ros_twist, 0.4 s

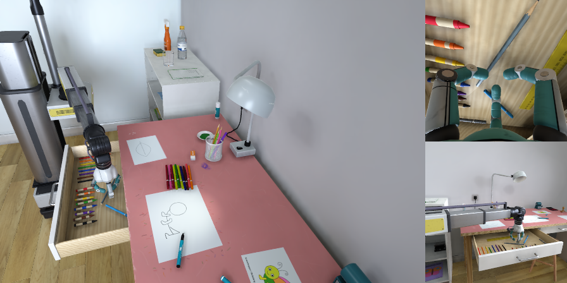R 199 -770 653, -1 -1 -100, 94 -35 -1, 29, tips 0 -23 133, 19 11 133, -19 11 133. Camera 283 -1694 1510, 32 76 -56, 94 -35 6

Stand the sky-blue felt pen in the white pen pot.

twist: {linear: {x: -0.022, y: -0.147, z: 0.002}, angular: {x: -0.08, y: 0.07, z: 0.14}}
gripper: {position: 0.033}
thumb: {thumb_x: 0.000, thumb_y: 0.000, thumb_z: 0.000}
index: {index_x: 0.000, index_y: 0.000, index_z: 0.000}
middle: {middle_x: 0.000, middle_y: 0.000, middle_z: 0.000}
